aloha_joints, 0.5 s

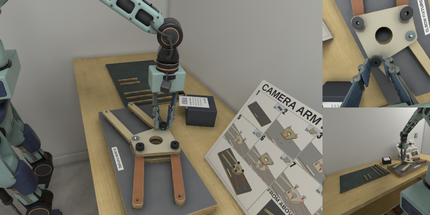R joints 45 54 22 71 -20 59 -103, 547 -333 102, 0 1 -100, -99 14 0, 29. Torso joints 439. Base. Camera 302 -897 541, 33 78 -53, 93 -36 5
[0.789, 0.946, 0.378, 1.243, -0.353, 1.023, -1.797, 0.21, 0.439, 0.000, 0.000, 0.000]

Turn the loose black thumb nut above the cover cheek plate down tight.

[0.812, 0.955, 0.424, 1.241, -0.400, 1.034, -2.039, 0.11, 0.439, 0.000, 0.000, 0.000]
